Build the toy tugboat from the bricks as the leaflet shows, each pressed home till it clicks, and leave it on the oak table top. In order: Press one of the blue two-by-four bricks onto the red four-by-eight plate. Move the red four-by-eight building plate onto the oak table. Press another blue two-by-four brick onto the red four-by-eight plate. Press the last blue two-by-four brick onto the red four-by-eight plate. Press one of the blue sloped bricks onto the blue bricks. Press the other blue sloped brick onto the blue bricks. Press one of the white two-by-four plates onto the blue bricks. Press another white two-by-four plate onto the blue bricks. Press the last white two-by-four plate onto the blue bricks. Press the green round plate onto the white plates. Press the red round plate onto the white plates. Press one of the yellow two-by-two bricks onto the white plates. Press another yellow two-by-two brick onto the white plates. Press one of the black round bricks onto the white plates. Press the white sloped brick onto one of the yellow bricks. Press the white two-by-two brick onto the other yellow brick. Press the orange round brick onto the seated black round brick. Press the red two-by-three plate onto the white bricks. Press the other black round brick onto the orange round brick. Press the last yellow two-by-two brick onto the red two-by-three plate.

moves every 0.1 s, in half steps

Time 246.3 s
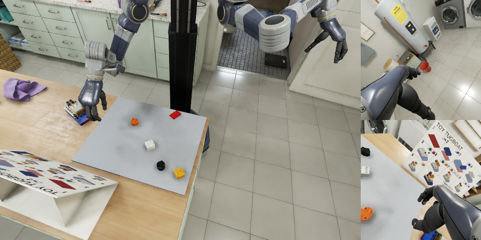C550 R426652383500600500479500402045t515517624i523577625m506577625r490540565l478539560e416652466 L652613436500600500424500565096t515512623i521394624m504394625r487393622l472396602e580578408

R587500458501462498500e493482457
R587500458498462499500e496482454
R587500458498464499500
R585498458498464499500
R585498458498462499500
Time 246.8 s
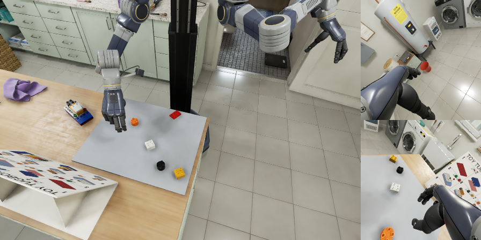C550 R451653371500600500515500401045t515517624i523577625m506577625r490540566l478539560e416646453 L652613436500600500424500565096t515512623i521394624m504394625r487393622l472396602e580578408

R587504458498462499500
R584512459498464499500
R571530465500470500500
R558546473498476499500
R534552483498484499500e511506498
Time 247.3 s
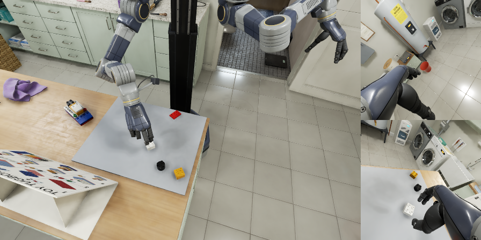C550 R472659361500600501545501410045t515517624i523577625m506577625r490540566l478539560e421642441 L653613436500600500424500565096t515512623i521394624m504394625r487393622l472396602e580578408

R512548496
R499528502
hold
hold
hold
hold
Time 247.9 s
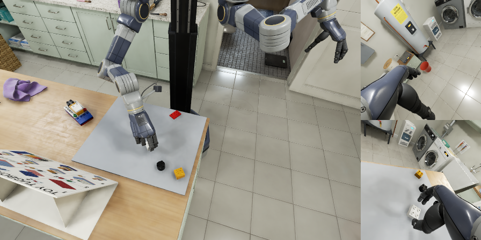C550 R474666360500600500547500412045t515517624i523577625m506577625r490540566l478539560e422644443 L653613436500600500424500565096t515512623i521394624m504394625r487393622l472396602e580578408

hold
hold
R497498501
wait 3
R499510502
R499520502
R499524504
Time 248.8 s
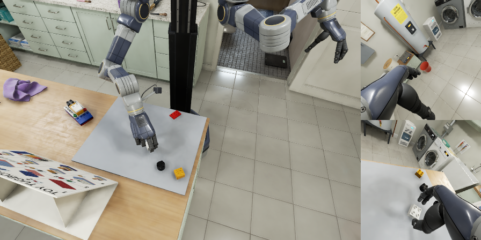C550 R474668360500600500547500412045t515517624i523577625m506577625r490540566l478539560e422645444 L653613436500600500424500565096t515512623i521394624m504394625r487393622l472396602e580578408

R499522504
R499516502
R499510502
hold
hold
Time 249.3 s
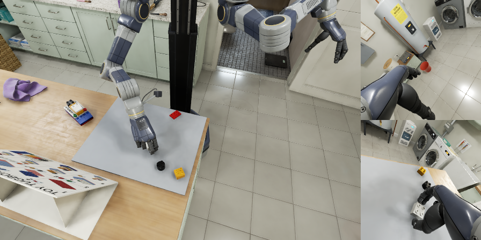C550 R474672360500600500547500412045t515517624i523577625m506577625r490540566l478539560e423646445 L653613436500600500424500565096t515512623i521394624m504394625r487393622l472396602e580578408

hold
Rt500505500i500495500m500495500
hold
Rt500505500i500495500m500495500
Rt500504500i500495500m500495500
Rt500504500i500495500m500495500
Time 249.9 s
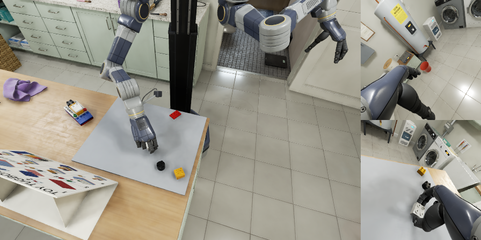C550 R474672360500600500547500412032t515523624i523570626m506570626r490540566l478539560e423646445 L653613436500600500424500565096t515512623i521394624m504394625r487393622l472396602e580578408

Rt500504500i500495500m500495500
Rt500501500i500494500m500495500
Rt500504499i500497499m500498499
Rt501514496i499494498m500494497r500501498l501500498
Rt502524493i499491497m500491496r500500497
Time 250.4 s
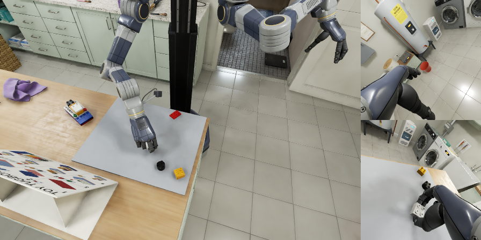C550 R474672360500600500547500412027t515525624i524567625m506567625r490541565l479539559e423646445 L653613436500600500424500565096t515512623i521394624m504394625r487393622l472396602e580578408

R497486501t502525493i499489497m499490496r500500497l501500497
R497462501t502524493i499488497m499489496r500500497
R491438507500502500500r500500497l501500497
R476422517500508500500r500500497
R451428528500518500500r500500497l500500498e473484503
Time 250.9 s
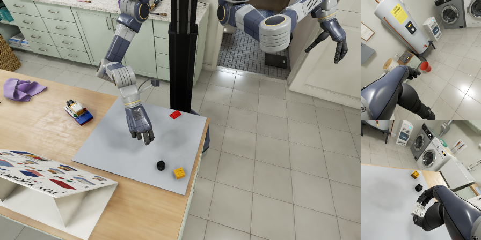C550 R470657362500600500543500410026t515525624i524566625m506567625r490540560l479539555e421643443 L653613436500600500424500565096t515512623i521394624m504394625r487393622l472396602e580578408

R425450540501528498500r500501497l500500498e470500527
R410474549501534498500e476516546
R405492551500536500500i498488496r500501498l500501498e484524558
R403498553502538501500
R405500553502538501500
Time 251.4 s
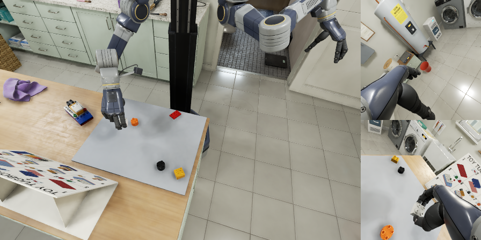C550 R445652375500600500511500401026t515525624i524566625m506567625r490541557l479540552e415647456 L652613436500600500424500565096t515512623i521394624m504394625r487393622l472396602e580578408

R405502553502536501500r499501499l500501499
R403502553502536501500
R403500553502538501500e502514550
R405500551502538501500r500502499l500501499e502512546
R405500551502536501500e506512541
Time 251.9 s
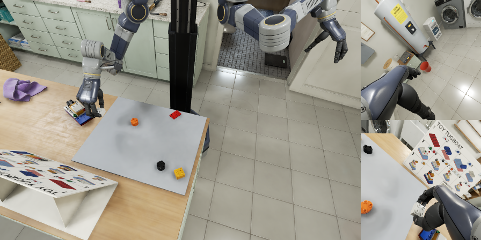C550 R419653389501600500476500403026t515525624i524566625m506567625r490543556l478542551e416652470 L652613436500600500424500565096t515512623i521394624m504394625r487393622l472396602e580578408

R405500551501536503500e506510534
R405500553501536503500e505508532
R405500553500536500500e503504527
R408500550500536500500e500502522
R416500545500534500500e496500516
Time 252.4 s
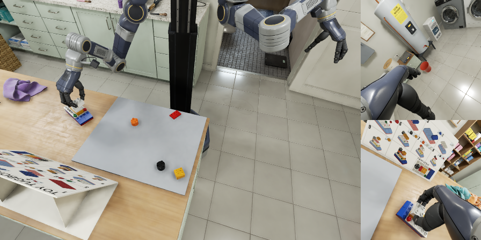C550 R393653402501600500444500417026t515525624i524566625m506567625r490544556l478542551e418655479 L652613436500600500424500565096t515512623i521394624m504394625r487393622l472396602e580578408

R432502538502526501500e497498514
R451506528502518501500e500500511
R469508518499512502500
hold
hold
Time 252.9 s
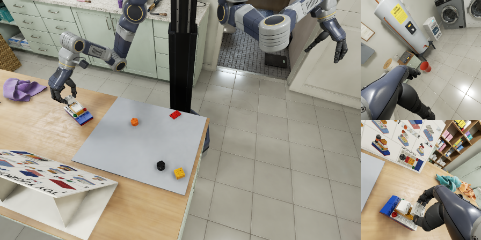C550 R383654407500600500434500425026t515525624i524566625m506567625r490544556l478542551e418655482 L652613436500600500424500565096t515512623i521394624m504394625r487393622l472396602e579578408

hold
hold
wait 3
R504502501501500498500
R504506500499502497500
R503510499499502497500
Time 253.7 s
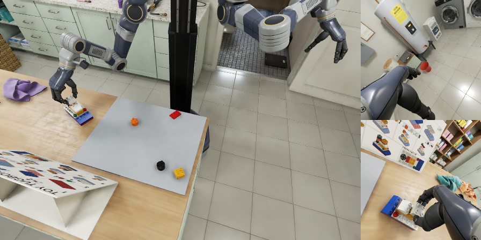C550 R384655407501600500434501425026t515525624i524566625m506567625r490544556l478542551e419655482 L652613436500600500424500565096t515512623i521394624m504394625r487393622l472396602e579578408

R501514503
R499516502
R499516502
R502512501
R502508501
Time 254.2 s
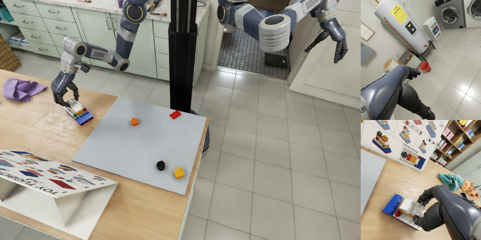C550 R384659407502600500434501425026t515525624i524566625m506567625r490544556l478542551e422657483 L652613436500600500424500565096t515512623i521394624m504394625r487393622l472396602e579578408

R502504501
hold
R499502502
R499504502
hold
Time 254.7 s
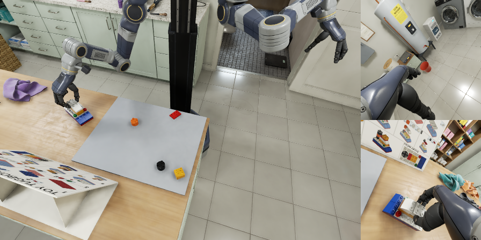C550 R384660407501600500434501425026t515525624i524566625m506567625r490544556l478542551e423657483 L652613436500600500424500565096t515512623i521394624m504394625r487393622l472396602e579578408

R501504503
R501510503
R501518503
R501524503
R500526500
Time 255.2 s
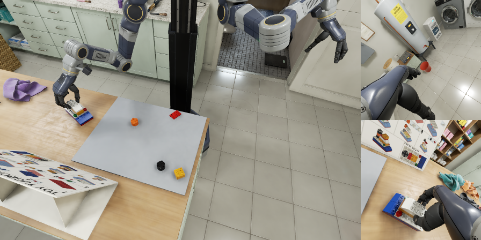C550 R384662407501600499434500425026t515526624i523566625m506566625r490544556l478542551e425658483 L653613436500600499424500565096t515512623i521394624m504394625r487393622l472396602e579578408

R499524502
R499522502
R499514502
R501508503
R501508503
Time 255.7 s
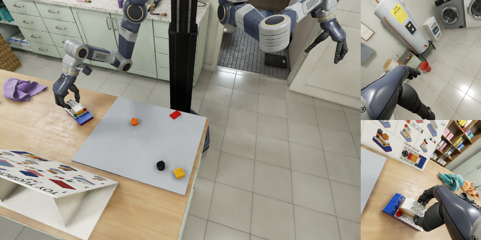C550 R384661407501600499434500425026t515525624i523566625m506566625r490544556l478542551e425658483 L653614436500600500424500565096t515512623i521394624m504394625r487393622l472396602e579578408

hold
hold
hold
R501504503t502518495i499491498m500492497
R499500502t501506499i500497499m500497499
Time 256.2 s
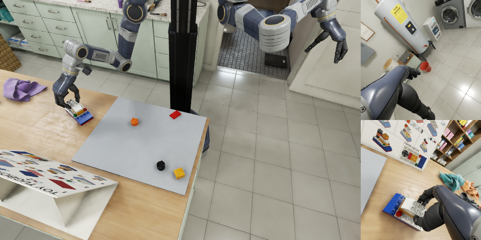C550 R384661407501600500434501425026t515525624i524566625m506567625r490544556l478542551e424658483 L652613436500600500424500565096t515512623i521394624m504394625r487393622l472396602e579578408

R499500502t500499500i500501500m500501500
Rt500498500i500502500m500502500
R501498503t500497500i500503500m500503500
R501492503t500496500i500504500m500504500
R499474502t500495500i500506500m500507500r500498503l501498503
